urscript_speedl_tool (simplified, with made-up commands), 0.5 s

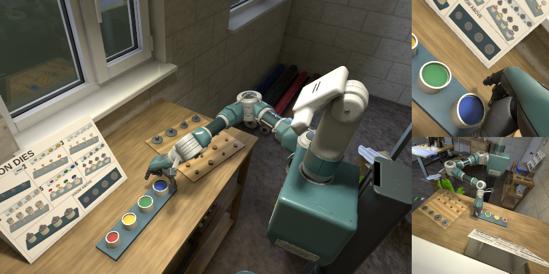R -122 817 688, 1 100 -1, -96 1 29, 70, tips 16 -11 123, 15 106 124, 6 43 74, -10 40 66, -21 39 60. Base. Camera 889, 4 65 76, 100 -6 0

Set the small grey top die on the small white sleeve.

speedl(in_tool([-0.048, 0.007, -0.026, -0.01, 0.00, 0.01]), a=5)
rq_move(126)
set_thumb([-0.002, 0.035, 0.002])
set_index([0.000, -0.027, 0.003])
set_middle([0.000, 0.000, 0.000])
set_ring([0.000, 0.000, 0.000])
set_little([0.000, 0.000, 0.000])
set_base([0.000, 0.000, 0.000])
